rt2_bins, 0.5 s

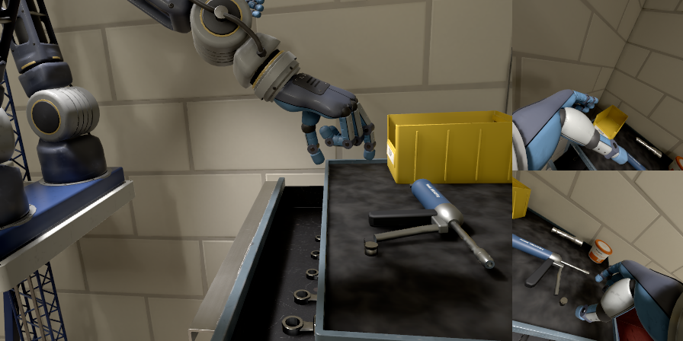R 820 -183 1108, 21 20 -96, 94 -31 14, 34, tips 13 7 105, 13 72 105, 5 36 63, -9 34 56. L 635 158 1345, 82 -46 -34, -48 -87 2, 81, tips 13 10 103, 18 -89 104, 3 -89 105, -11 -90 102. Camera 809 -698 1235, -19 94 -27, 98 18 -7

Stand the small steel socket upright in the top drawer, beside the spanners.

0 151 136 90 94 162 176 146 128 128 128 128 128 128 128 128 128 128 128 128 128 128 128 128 128 128 0 128 128 128 128 128 128 128 128 128 128 128 128
